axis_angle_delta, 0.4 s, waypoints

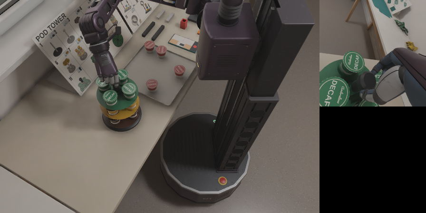R 417 88 226, -1 -1 -100, -39 92 0, 17, tips 12 18 105, 13 58 105, 6 38 59, -8 35 52, -18 34 47. Base. Camera 261 708 999, 0 -55 -83, -100 0 0

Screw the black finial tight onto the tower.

position: -0.1 0.0 0.0; rotation: -0.59 -0.43 -0.68 0.1; gripper: 2.4; thumb: -0.1 -0.4 -0.1; index: 0.1 0.5 0.0; middle: 0.0 0.0 0.0; ring: 0.0 0.0 -0.1; little: 0.0 0.0 0.0
base: 0.0 0.0 0.0
